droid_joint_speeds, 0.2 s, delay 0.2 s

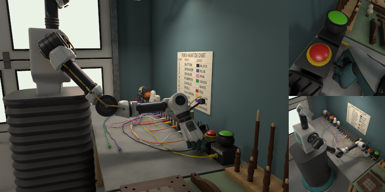R joints 36 13 59 -14 -77 93, 587 -422 11, 28 20 -94, 0 -98 -20, 0, tips 17 37 105, 19 57 107, 7 45 63, -10 43 56, -22 41 51. Torso joints 327. Base. Camera 117 -1198 419, 28 94 -19, 96 -29 -2

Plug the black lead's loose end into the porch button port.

[0.07, -0.02, -0.13, -0.03, 0.07, 0.06, 1.00, 0.000, 0.000, 0.000, 0.000, 0.000, 0.000, 0.000, 0.000, 0.000, 0.000, 0.000, 0.000, 0.000, 0.000, 0.000, 0.000, 0.000, 0.000, 0.00]
